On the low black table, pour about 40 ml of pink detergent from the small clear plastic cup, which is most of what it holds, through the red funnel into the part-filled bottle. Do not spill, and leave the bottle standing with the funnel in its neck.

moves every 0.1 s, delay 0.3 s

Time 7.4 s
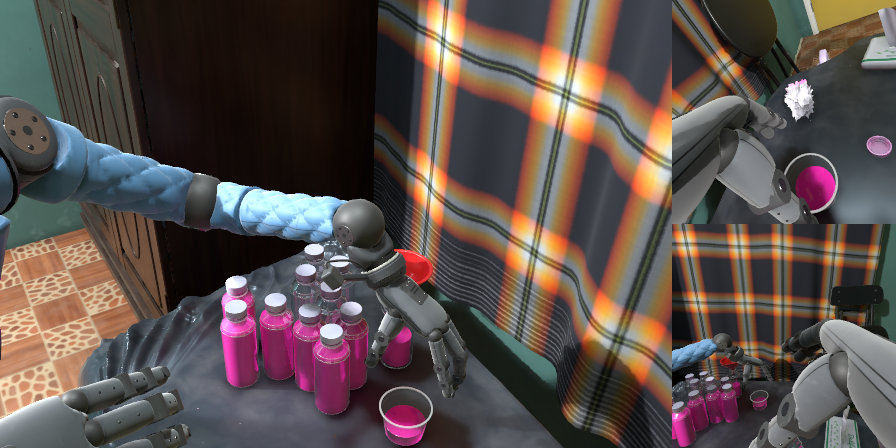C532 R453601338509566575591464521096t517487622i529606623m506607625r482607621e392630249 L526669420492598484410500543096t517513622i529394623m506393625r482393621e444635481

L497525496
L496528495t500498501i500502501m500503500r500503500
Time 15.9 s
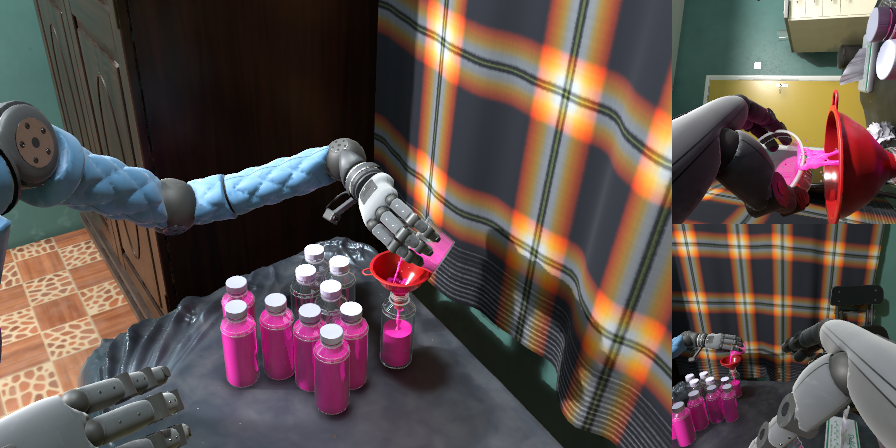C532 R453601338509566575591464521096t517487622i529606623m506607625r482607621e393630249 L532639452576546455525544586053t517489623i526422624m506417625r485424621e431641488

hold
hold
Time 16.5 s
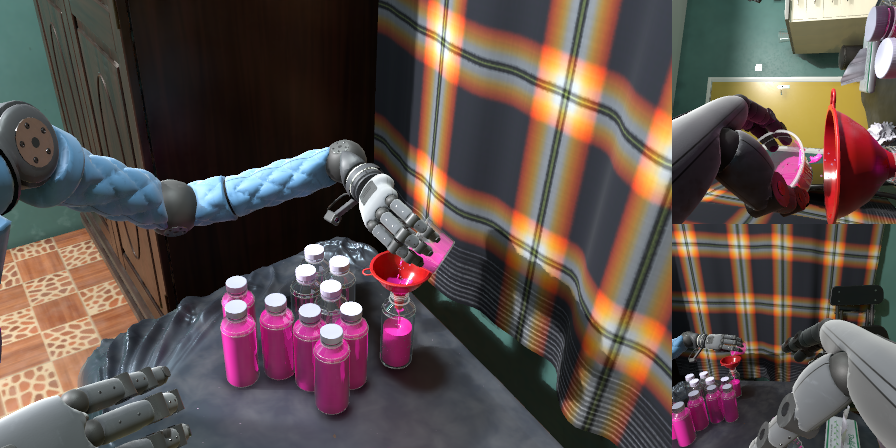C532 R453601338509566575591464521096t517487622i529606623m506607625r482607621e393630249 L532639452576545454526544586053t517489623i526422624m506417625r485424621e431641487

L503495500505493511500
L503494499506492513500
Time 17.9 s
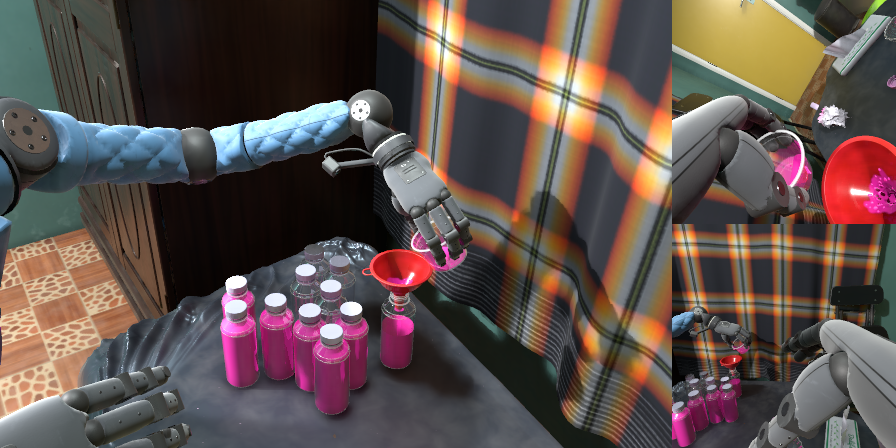C532 R453601338509566575591464521096t517487622i529606623m506607625r482607621e393630249 L537637450539591490469524592053t517489623i526422624m506417625r485424621e443620494

L492506472499489514500
L490510474498489514500
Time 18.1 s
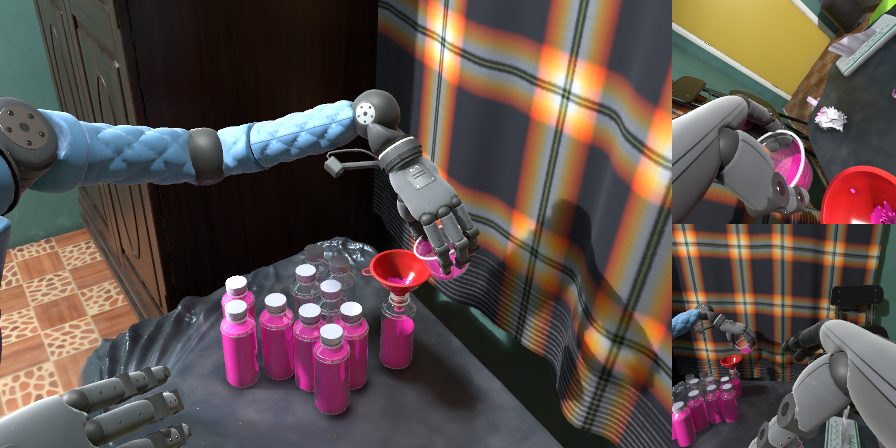C532 R453601338509566575591464521096t517487622i529606623m506607625r482607621e393630249 L537636444530595494459519589053t517489623i526422624m506417625r485424621e446620491

L489513477497489513500
L488519479497488512500
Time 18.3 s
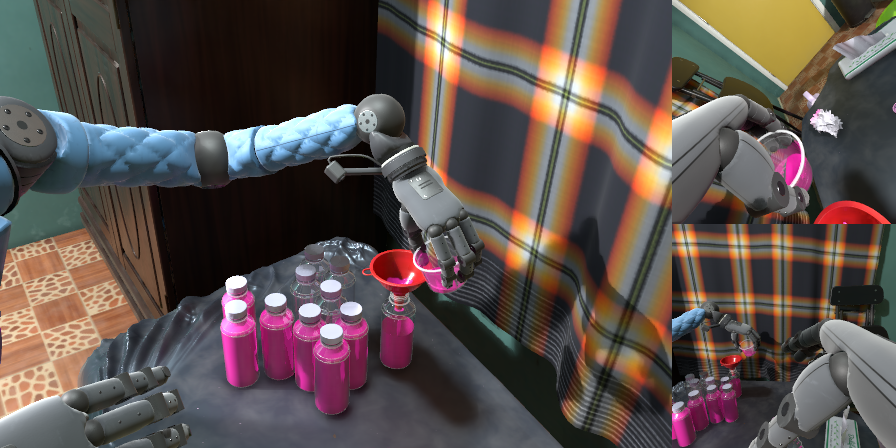C532 R453601338509566575591464521096t517487622i529606623m506607625r482607621e393630249 L535637437521598496449514585053t517489623i526422624m506417625r485424621e449620489

L487525480497487511500
L487533481497485507500
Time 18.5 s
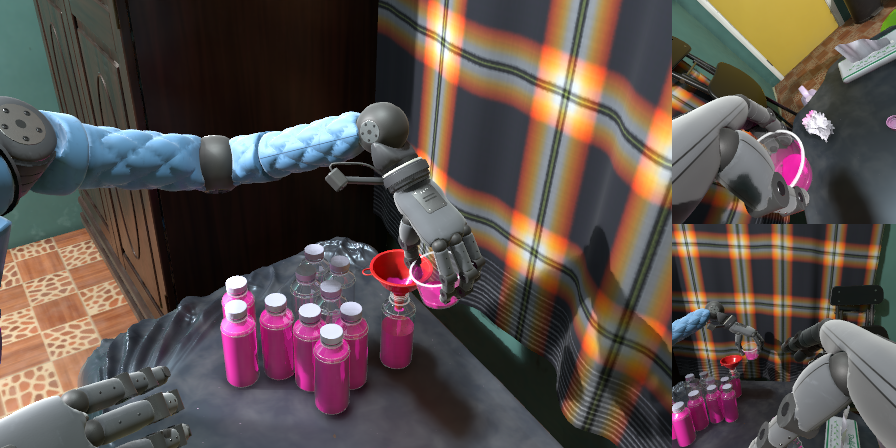C532 R453601338509566575591464521096t517487622i529606623m506607625r482607621e393630249 L533640432510599496441509580053t517489623i526422624m506417625r485424621e452621486

L488540483499483502500
L490544486500483500500
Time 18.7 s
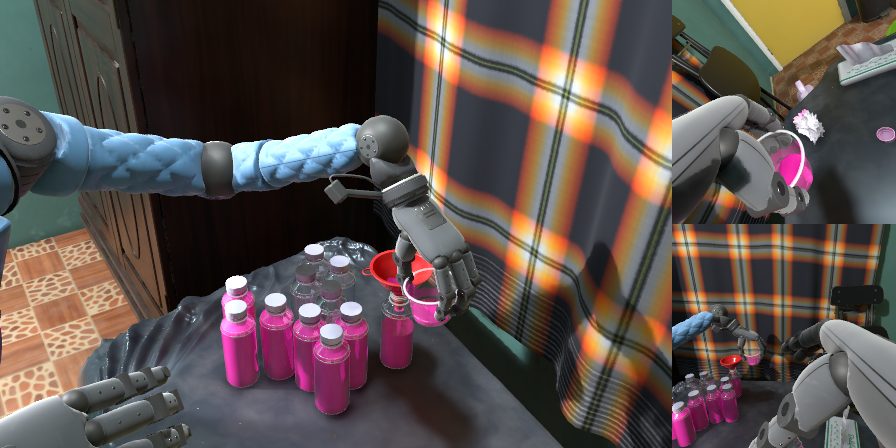C532 R453601338509566575591464521096t517487622i529606623m506607625r482607621e393630249 L531644427501600494433505574053t517489623i526422624m506417625r485424621e452623484

L493544490499485500500
L495542493499490500500
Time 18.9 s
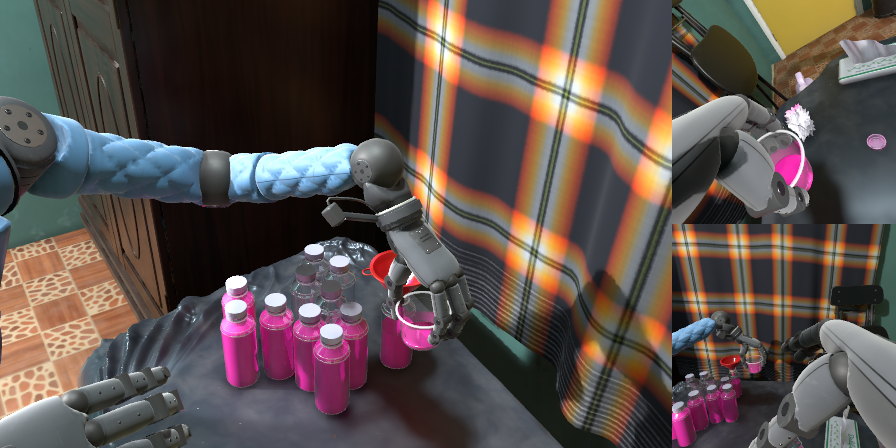C532 R453601338509566575591464521096t517487622i529606623m506607625r482607621e393630249 L528651423496600492425502566053t517489623i526422624m506417625r485424621e450626483

L497537495500494499500
L498531498
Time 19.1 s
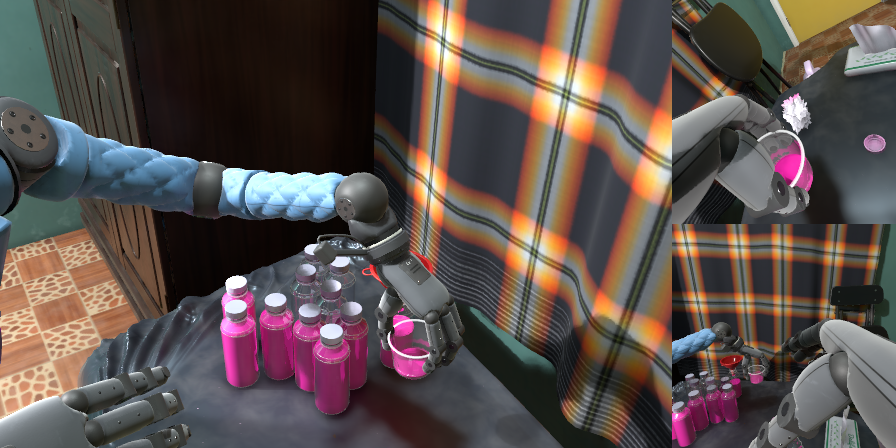C532 R453601338509566575591464521096t517487622i529606623m506607625r482607621e393630249 L526662419497600492417502555053t517489623i526422624m506417625r485424621e447631482

L498526499500498500500
L499520499500498500500
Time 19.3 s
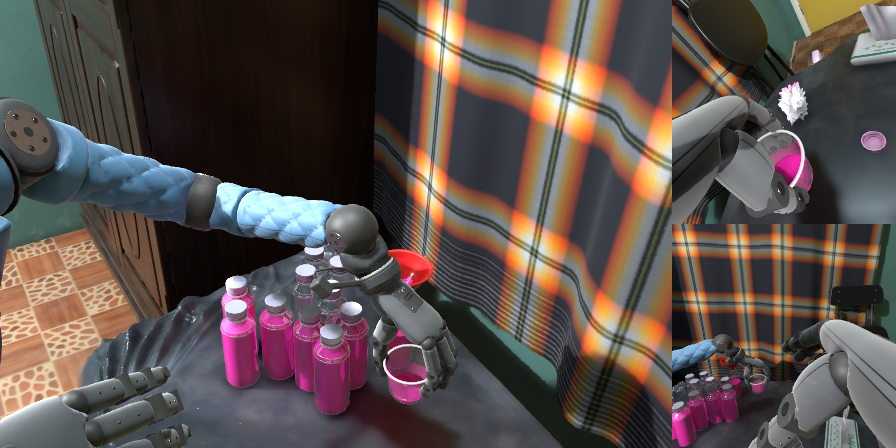C532 R453601338509566575591464521096t517487622i529606623m506607625r482607621e393630249 L525671417497600491412502548053t517489623i526422624m506417625r485424621e444636481

L499515499500498500500
L499512500
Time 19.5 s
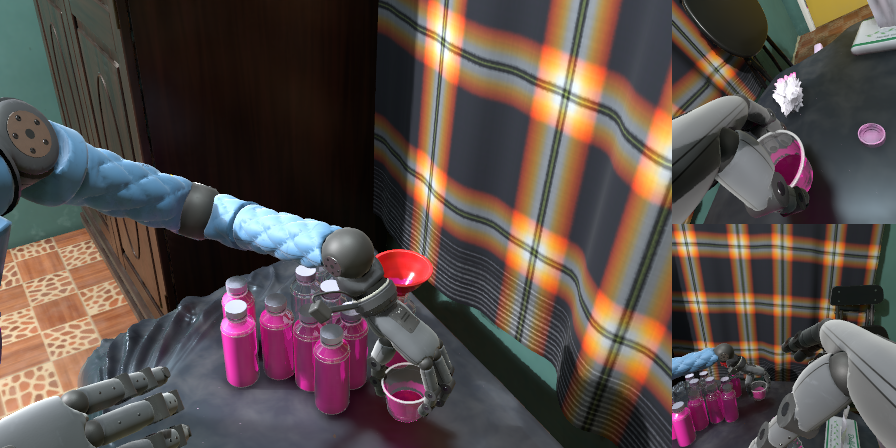C532 R453601338509566575591464521096t517487622i529606623m506607625r482607621e393630249 L524679417498600491411502546053t517489623i526422624m506417625r485424621e442639480

L500509500
L500506500
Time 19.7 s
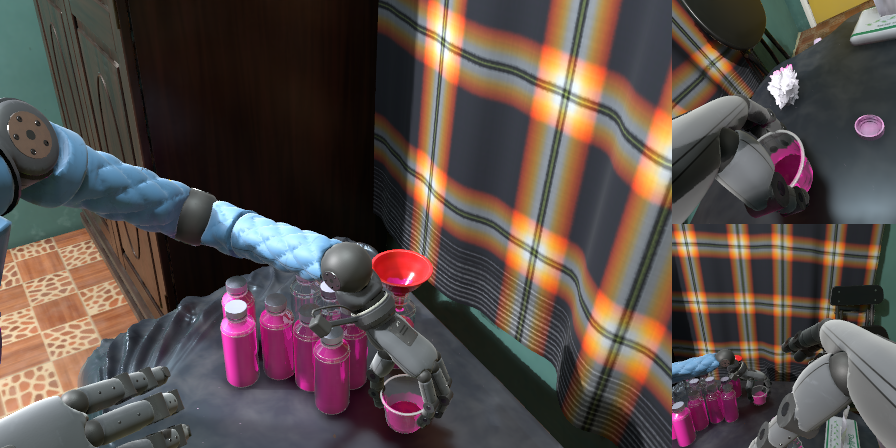C532 R453601338509566575591464521096t517487622i529606623m506607625r482607621e393630249 L524684417498600491410502544053t517489623i526422624m506417625r485424621e441641479

L499504500
L499502500
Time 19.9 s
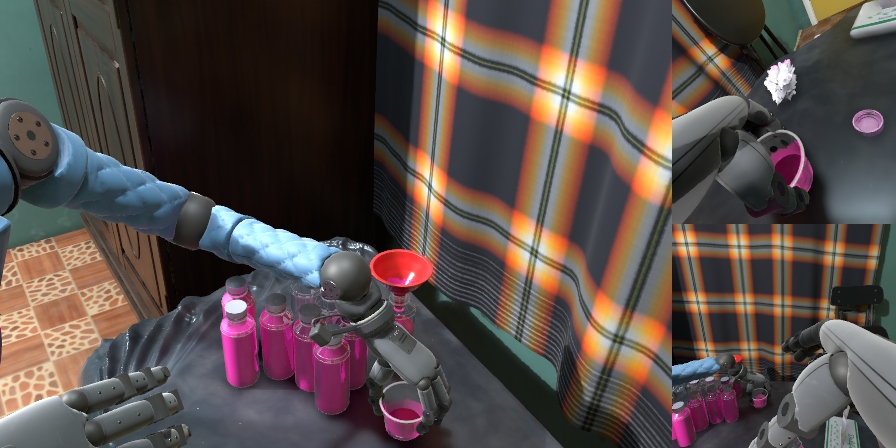C532 R453601338509566575591464521096t517487622i529606623m506607625r482607621e393630249 L524687417498600491410502543053t517489623i526422624m506417625r485424621e441642478

hold
hold
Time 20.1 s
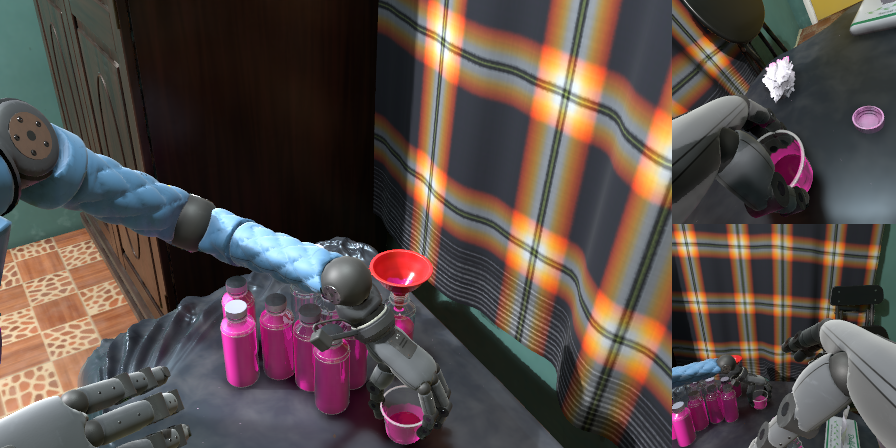C532 R453601338509566575591464521096t517487622i529606623m506607625r482607621e393630249 L525689417498600491410502543053t517489623i526422624m506417625r485424621e441642478

L499500500t500489499i499506499m500504499r500501500
Lt500501500i500501500m500501500r500501500
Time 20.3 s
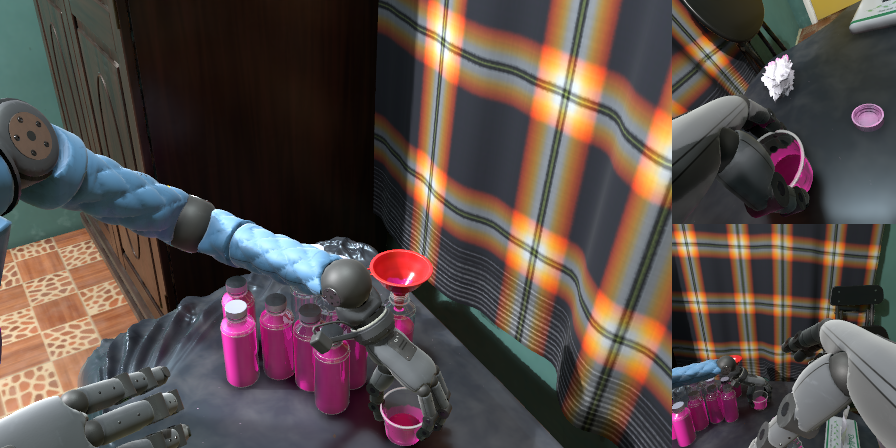C532 R453601338509566575591464521096t517487622i529606623m506607625r482607621e393630249 L524690417498600491410502543053t517489623i526422624m506417625r485424621e441643477

Li500499500m500499500r500499500
Lt500501500i500498500m500498500r500498500
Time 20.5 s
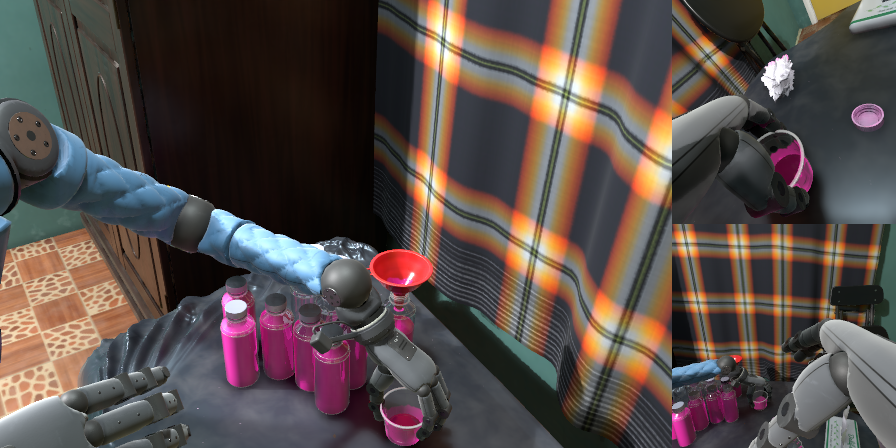C532 R453601338509566575591464521096t517487622i529606623m506607625r482607621e393630249 L524690417498600491410502543053t517489623i526422624m506417625r485424621e441643477

L499498500t500501500i500498500m500498500r500497500
L499495500t500502500i500497500m500497500r500497500
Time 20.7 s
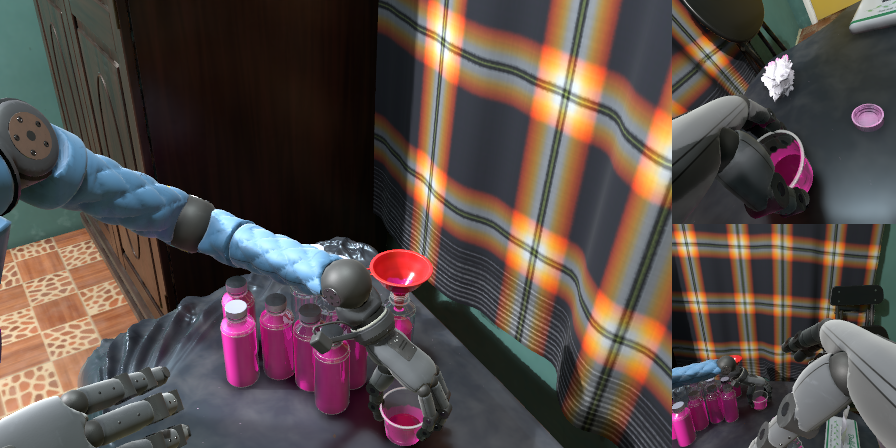C532 R453601338509566575591464521096t517487622i529606623m506607625r482607621e393630249 L525690417498600491410502543055t517491623i526421624m506417624r485424621e441643477

L500491501t500507500i501489500m500491500r499488500
L500487501t500512500i501485500m500487500r498483500
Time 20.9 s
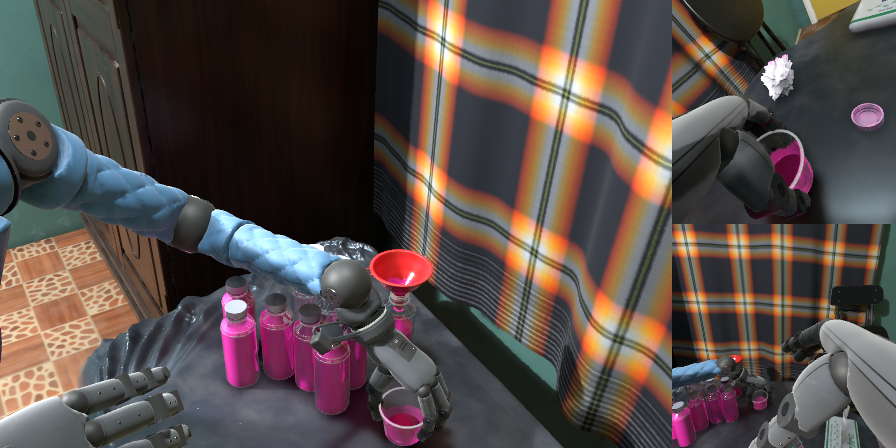C532 R453601338509566575591464521096t517487622i529606623m506607625r482607621e393630249 L524690417498600491410502543058t517492623i527420624m506416625r485423621e440643477

L500480501t500515500i502484501m500484500r498483500
L500472501t500514498i501487500m500486500r498482500
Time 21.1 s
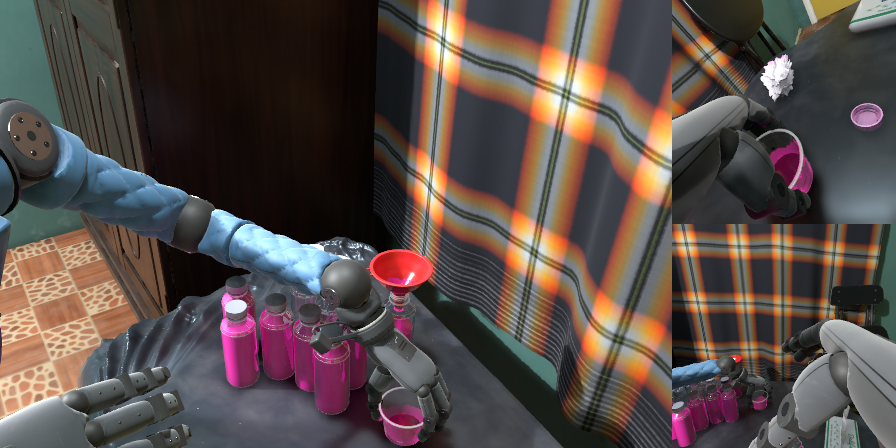C532 R453601338509566575591464521096t517487622i529606623m506607625r482607621e393630249 L524689417498600491410502543060t517493623i527419624m506414625r485421621e440643478

L501463501i501493499r499488500e509486504
L501458500i501495498e512484503
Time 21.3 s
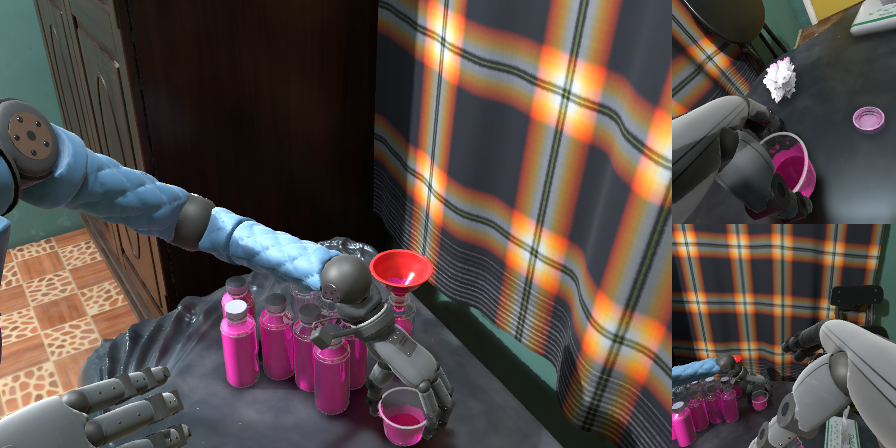C532 R453601338509566575591464521096t517487622i529606623m506607625r482607621e393630249 L524687417498600491410502543074t517499624i528410625m506407625r484411621e441642478

L502456499
L502459498
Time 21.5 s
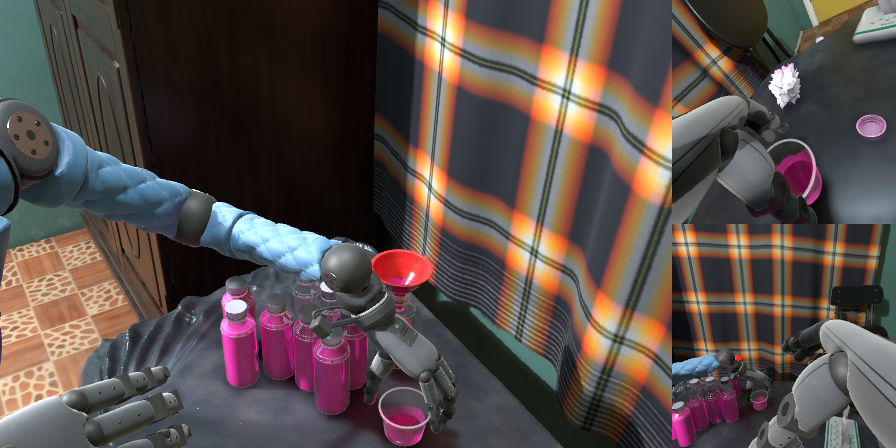C532 R453601338509566575591464521096t517487622i529606623m506607625r482607621e393630249 L525681417498600491410502543094t517509623i529399625m506397625r483400621e442640479

L502463498
L501469498
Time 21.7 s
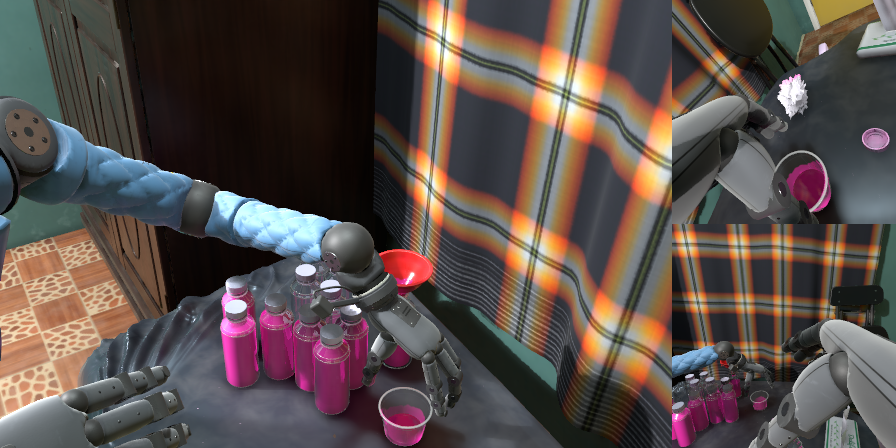C532 R453601338509566575591464521096t517487622i529606623m506607625r482607621e392630249 L525672417498600491410502543096t517512622i529399625m506393625r482394621e444636480

L501476498
L501482498
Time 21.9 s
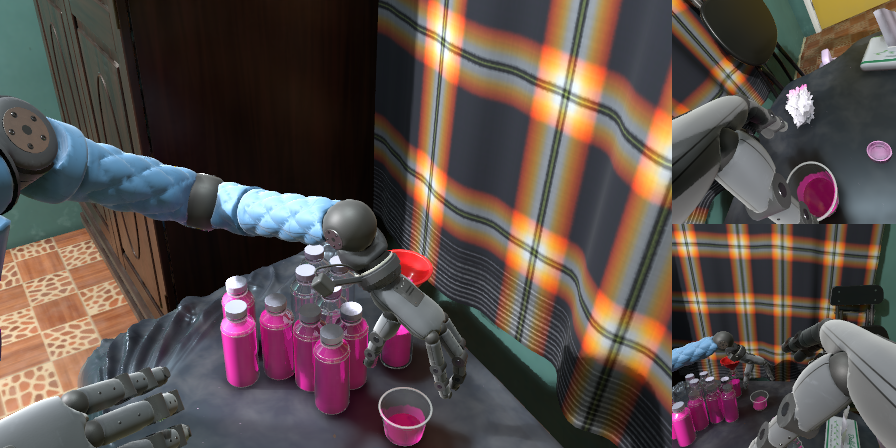C532 R453601338509566575591464521096t517487622i529606623m506607625r482607621e392630249 L526664417498600491410502543096t517513622i529398625m506393625r482394621e447634481

L500490499
hold
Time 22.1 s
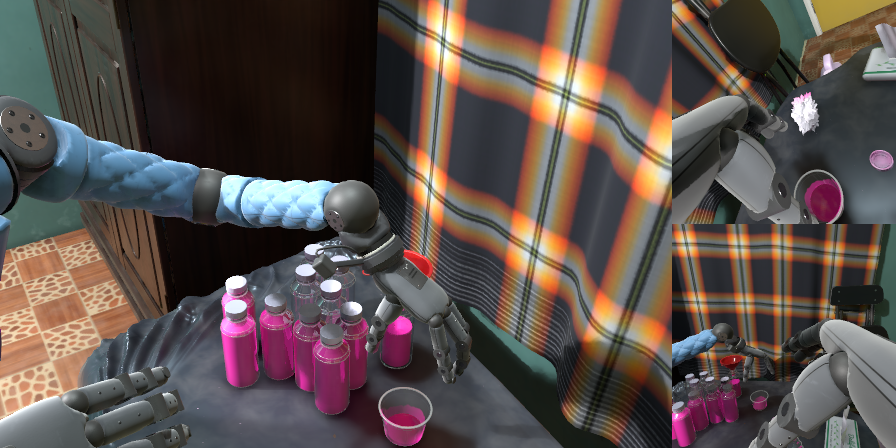C532 R453601338509566575591464521096t517487622i529606623m506607625r482607621e393630249 L526657416498600491410502543096t517513622i529398625m506393625r482394621e449631480

hold
hold
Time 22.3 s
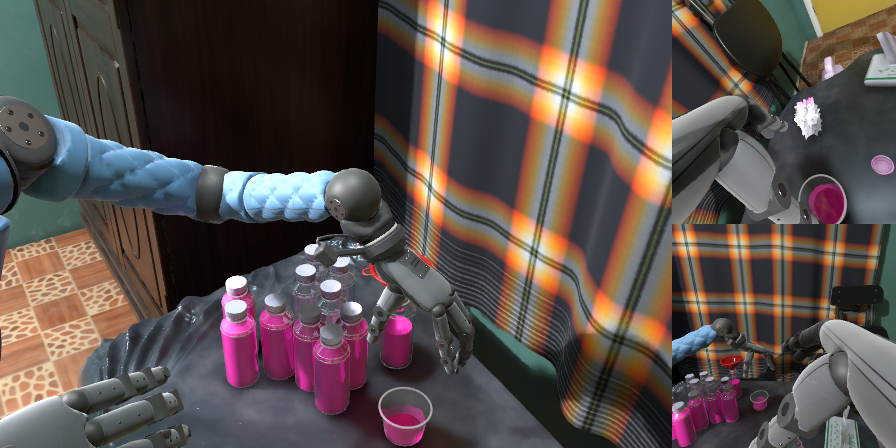C532 R453601338509566575591464521096t517487622i529606623m506607625r482607621e393630249 L527653416498600491410502543096t517513622i529398625m506393625r482394621e450630480

hold
hold
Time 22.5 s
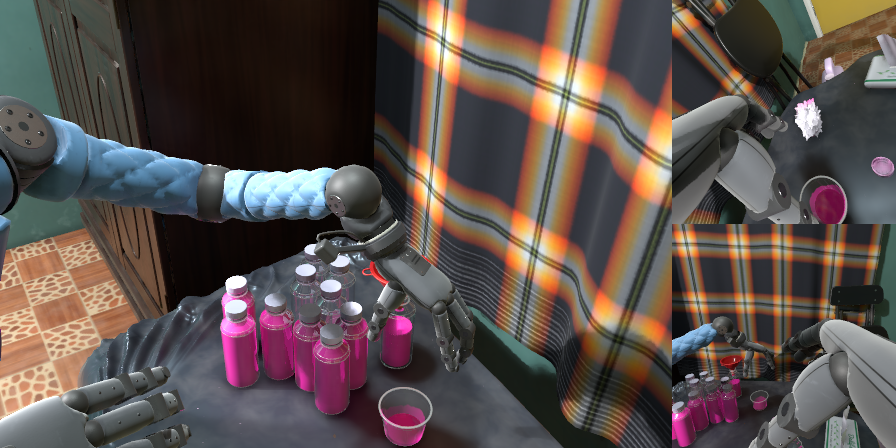C532 R453601338509566575591464521096t517487622i529606623m506607625r482607621e393630249 L527652416498600491410502543096t517513622i529398625m506393625r482394621e450630480

hold
hold
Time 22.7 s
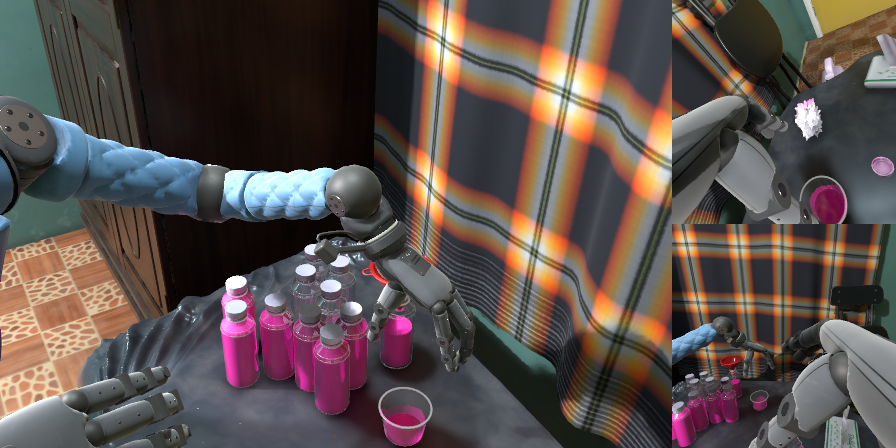C532 R453601338509566575591464521096t517487622i529606623m506607625r482607621e393630249 L527652416498600491410502543096t517513622i529398625m506393625r482394621e450630480

hold
hold
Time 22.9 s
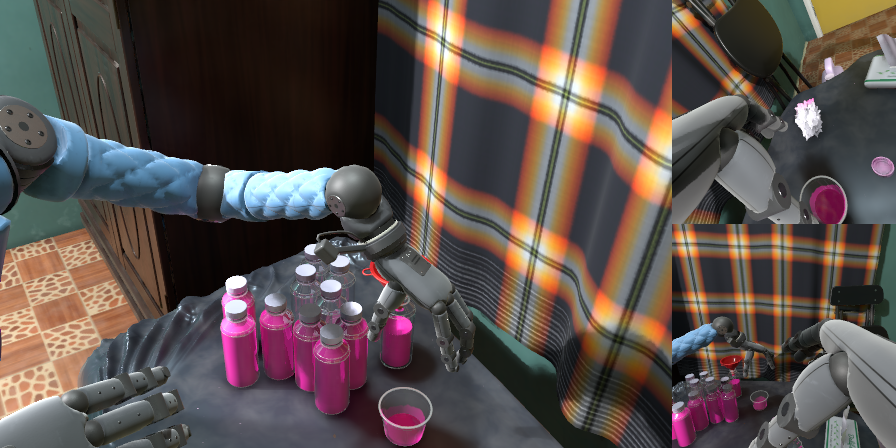C532 R453601338509566575591464521096t517487622i529606623m506607625r482607621e393630249 L527652416498600491410502543096t517513622i529398625m506393625r482394621e450630480

hold
hold
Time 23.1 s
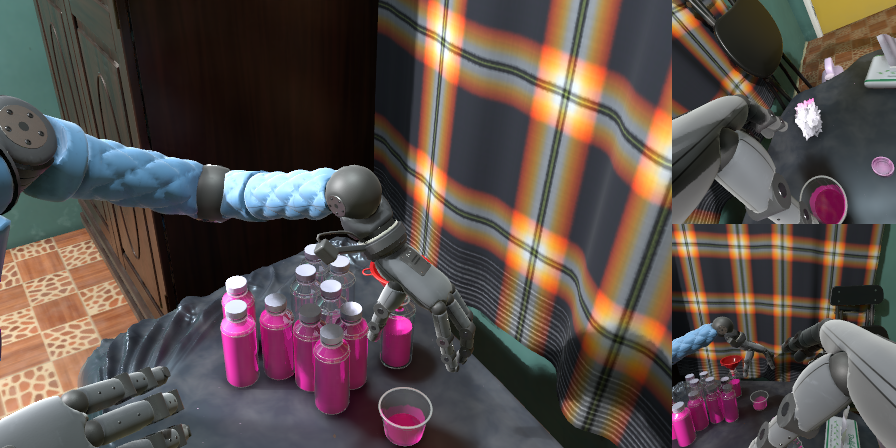C532 R453601338509566575591464521096t517487622i529606623m506607625r482607621e393630249 L527652416498600491410502543096t517513622i529398625m506393625r482394621e450630480

hold
hold
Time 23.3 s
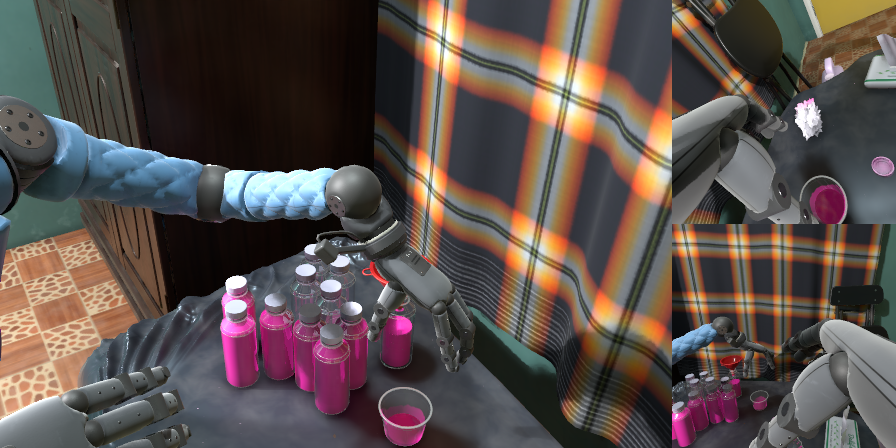C532 R453601338509566575591464521096t517487622i529606623m506607625r482607621e393630249 L527652416498600491410502543096t517513622i529398625m506393625r482394621e450630480

hold
hold
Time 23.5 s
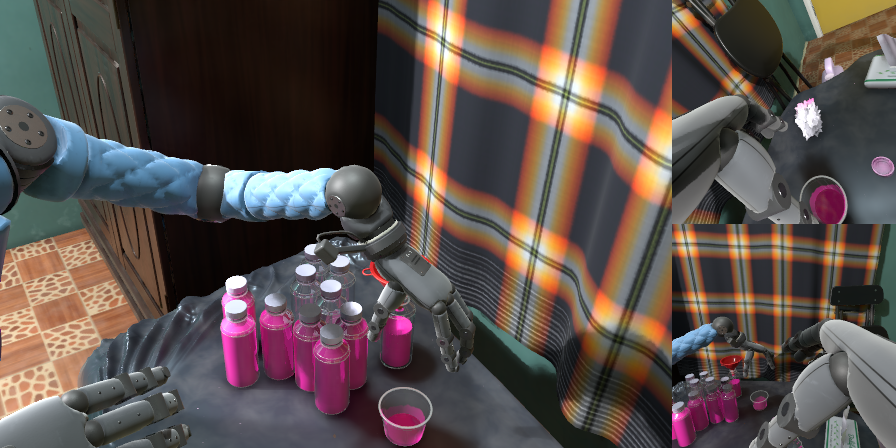C532 R453601338509566575591464521096t517487622i529606623m506607625r482607621e393630249 L527652416498600491410502543096t517513622i529398625m506393625r482394621e450630480

hold
hold
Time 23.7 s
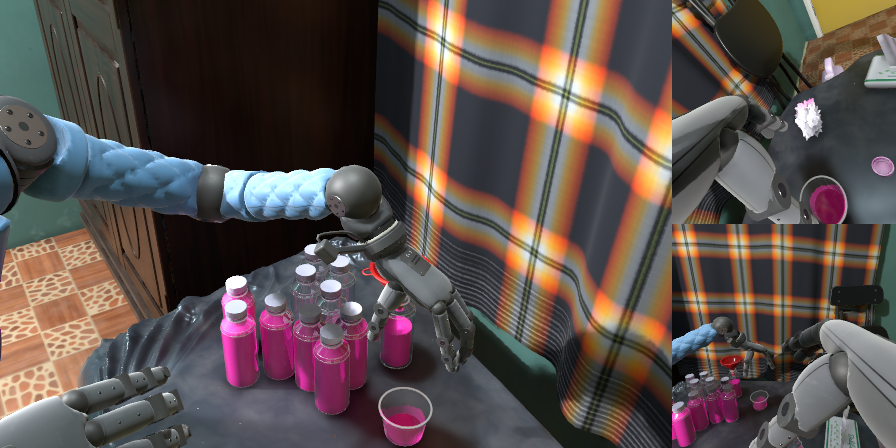C532 R453601338509566575591464521096t517487622i529606623m506607625r482607621e393630249 L527652416498600491410502543096t517513622i529398625m506393625r482394621e450630480

hold
hold
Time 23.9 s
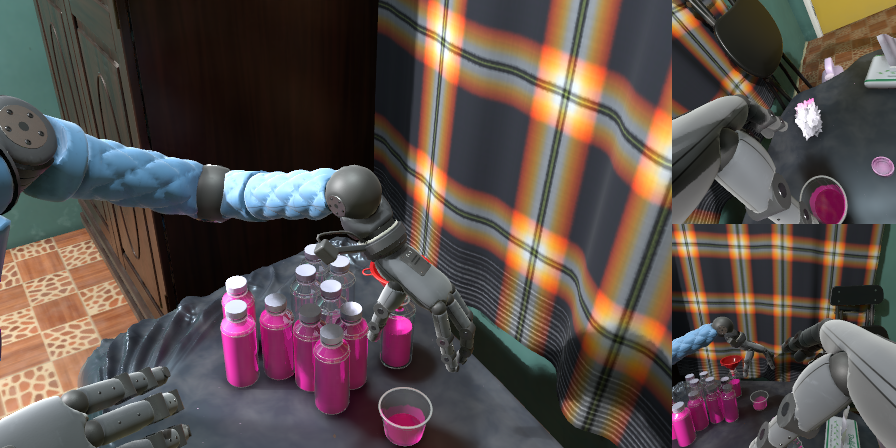C532 R453601338509566575591464521096t517487622i529606623m506607625r482607621e393630249 L527652416498600491410502543096t517513622i529398625m506393625r482394621e450630480

hold
hold
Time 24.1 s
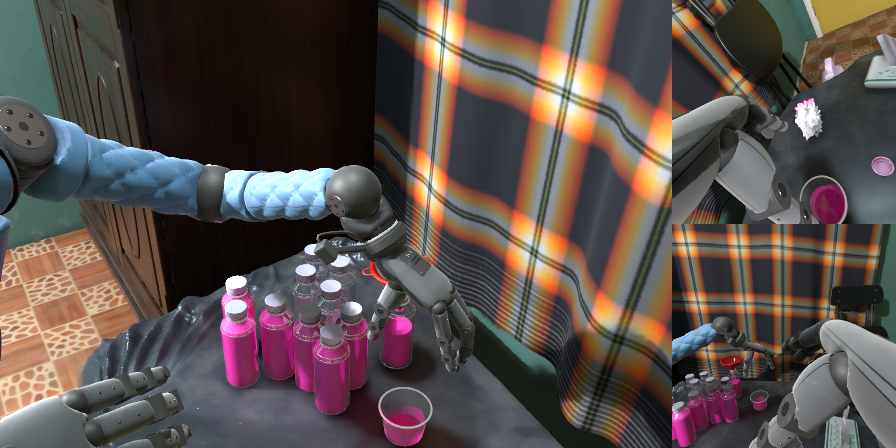C532 R453601338509566575591464521096t517487622i529606623m506607625r482607621e393630249 L527652416498600491410502543096t517513622i529398625m506393625r482394621e450630480

hold
hold
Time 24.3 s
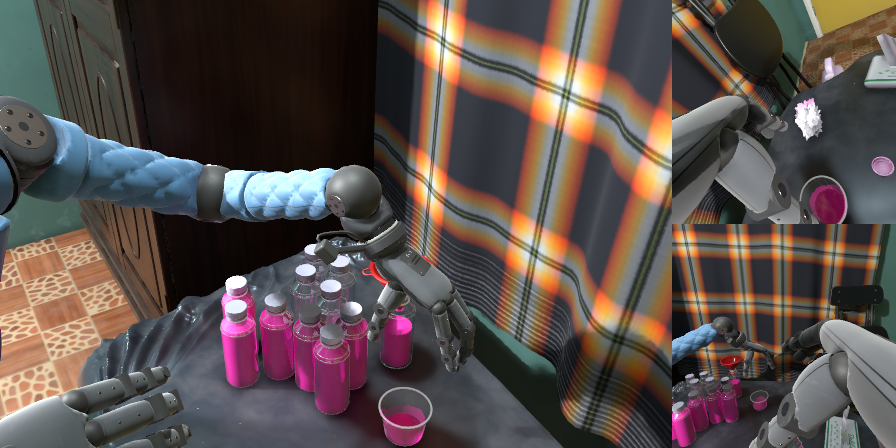C532 R453601338509566575591464521096t517487622i529606623m506607625r482607621e393630249 L527652416498600491410502543096t517513622i529398625m506393625r482394621e450630480

hold
hold
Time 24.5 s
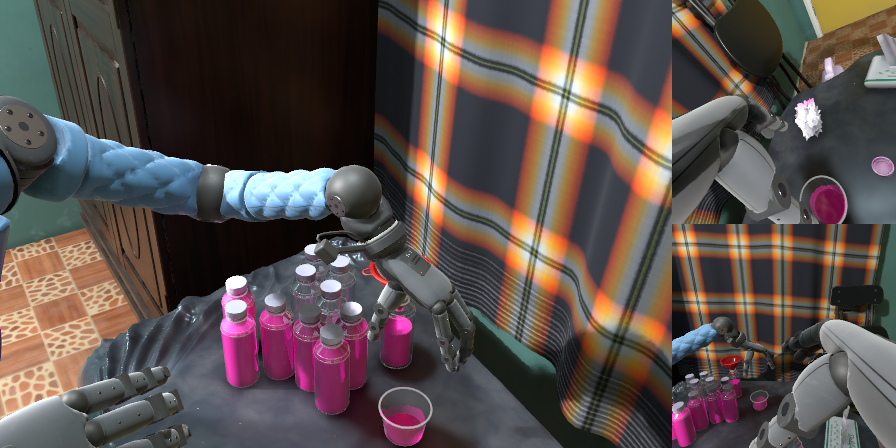C532 R453601338509566575591464521096t517487622i529606623m506607625r482607621e393630249 L527652416498600491410502543096t517513622i529398625m506393625r482394621e450630480

hold
hold
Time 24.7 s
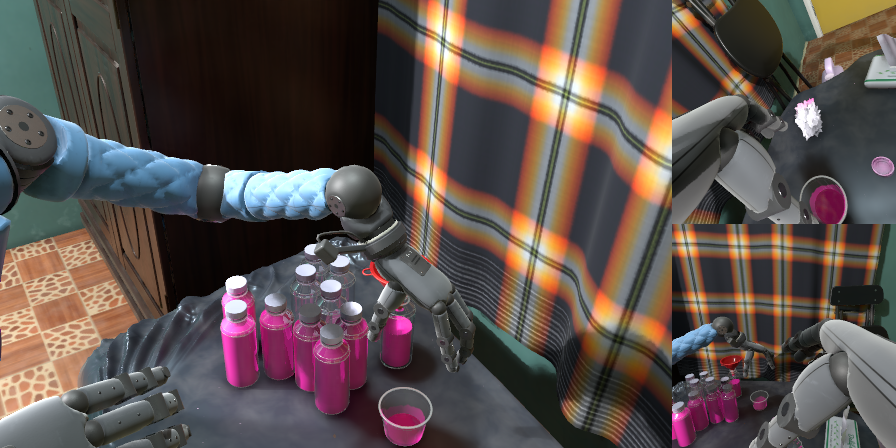C532 R453601338509566575591464521096t517487622i529606623m506607625r482607621e393630249 L527652416498600491410502543096t517513622i529398625m506393625r482394621e450630480

hold
hold
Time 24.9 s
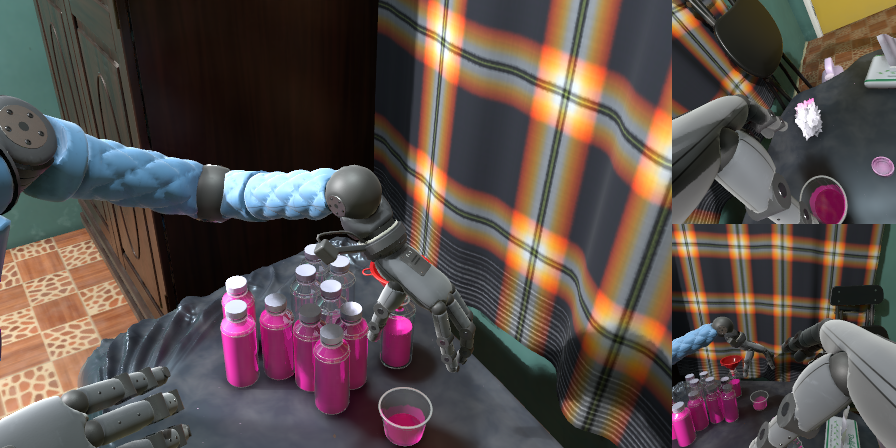C532 R453601338509566575591464521096t517487622i529606623m506607625r482607621e393630249 L527652416498600491410502543096t517513622i529398625m506393625r482394621e450630480

hold
hold
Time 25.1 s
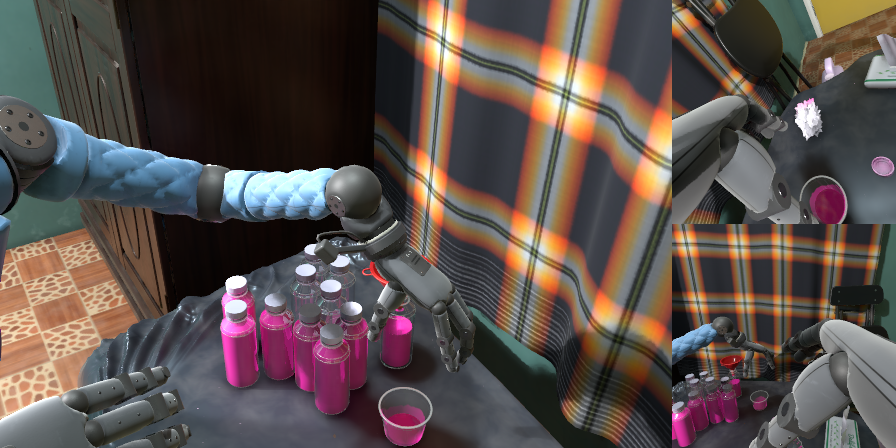C532 R453601338509566575591464521096t517487622i529606623m506607625r482607621e393630249 L527652416498600491410502543096t517513622i529398625m506393625r482394621e450630480

hold
hold
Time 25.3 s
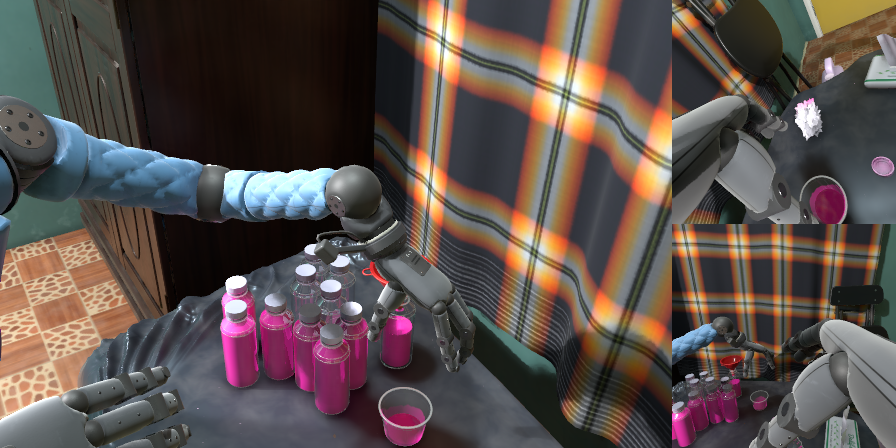C532 R453601338509566575591464521096t517487622i529606623m506607625r482607621e393630249 L527652416498600491410502543096t517513622i529398625m506393625r482394621e450630480

hold
hold
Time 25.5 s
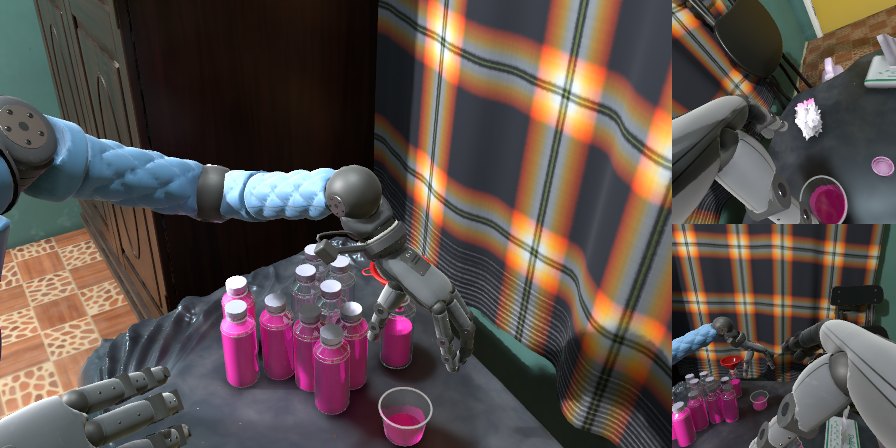C532 R453601338509566575591464521096t517487622i529606623m506607625r482607621e393630249 L527652416498600491410502543096t517513622i529398625m506393625r482394621e450630480

hold
hold
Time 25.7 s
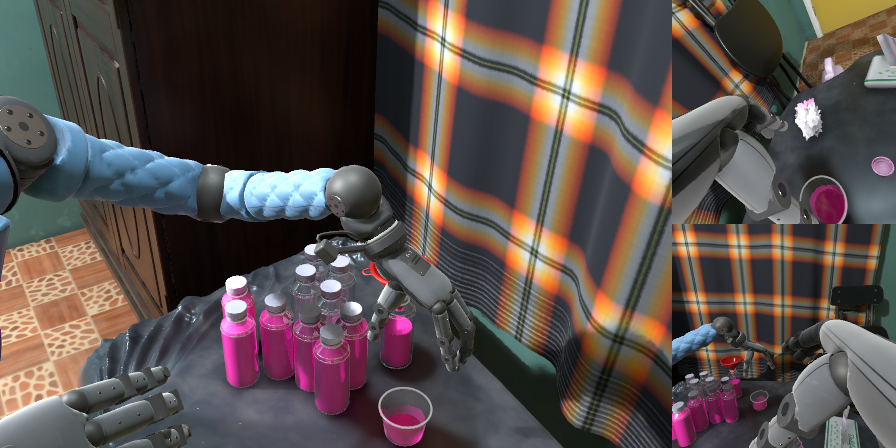C532 R453601338509566575591464521096t517487622i529606623m506607625r482607621e393630249 L527652416498600491410502543096t517513622i529398625m506393625r482394621e450630480

hold
hold
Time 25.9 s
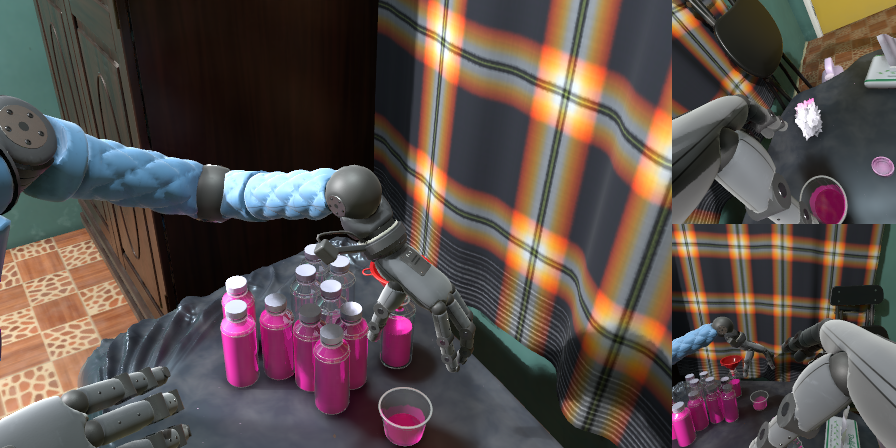C532 R453601338509566575591464521096t517487622i529606623m506607625r482607621e393630249 L527652416498600491410502543096t517513622i529398625m506393625r482394621e450630480

hold
hold
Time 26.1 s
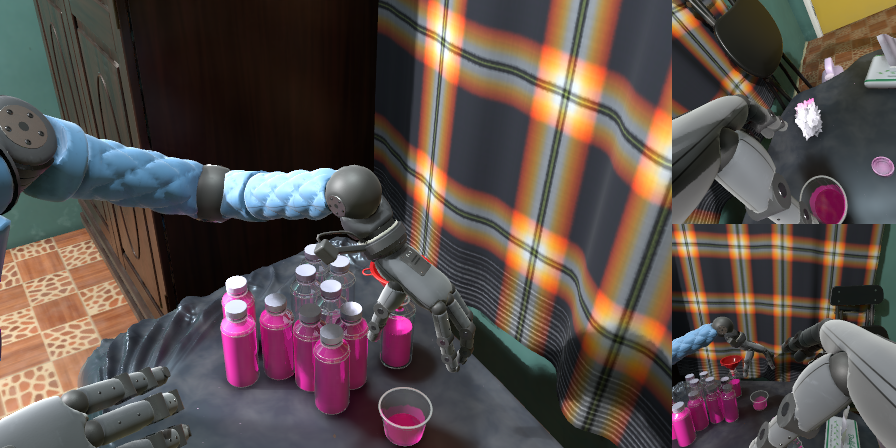C532 R453601338509566575591464521096t517487622i529606623m506607625r482607621e393630249 L527652416498600491410502543096t517513622i529398625m506393625r482394621e450630480

hold
hold
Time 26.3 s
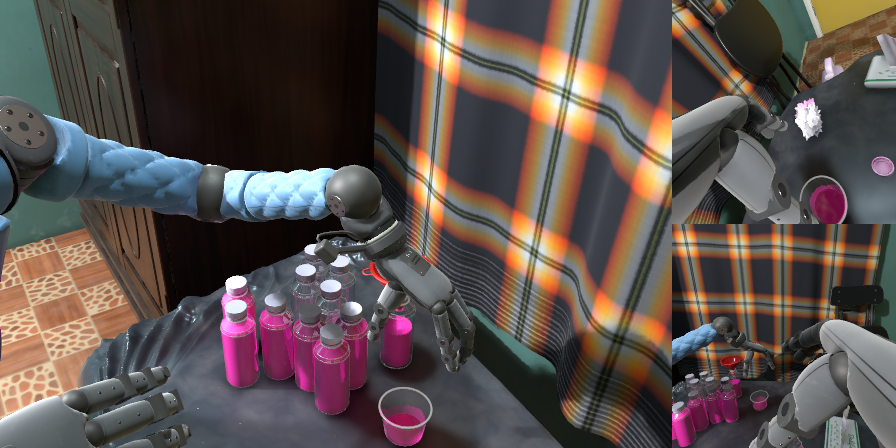C532 R453601338509566575591464521096t517487622i529606623m506607625r482607621e393630249 L527652416498600491410502543096t517513622i529398625m506393625r482394621e450630480

hold
hold
